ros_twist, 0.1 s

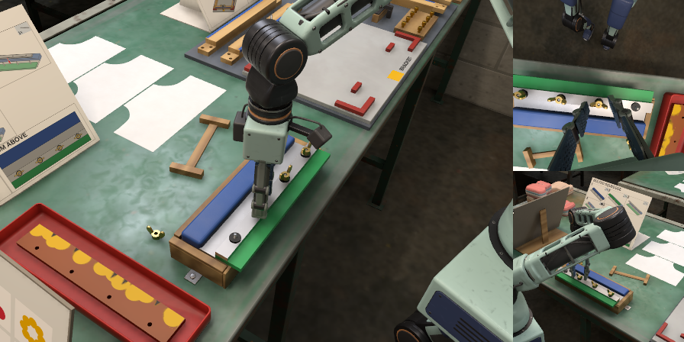R 402 177 913, -1 0 -100, -63 77 0, 44. Base. Camera 12 571 1520, 51 -49 -70, -65 -75 5

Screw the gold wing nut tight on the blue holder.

twist: {linear: {x: 0.000, y: 0.000, z: 0.000}, angular: {x: 0.04, y: -0.02, z: 1.58}}
gripper: {position: 0.004}
cmd_vel: {linear: {x: 0.000, y: 0.000}, angular: {z: 0.00}}
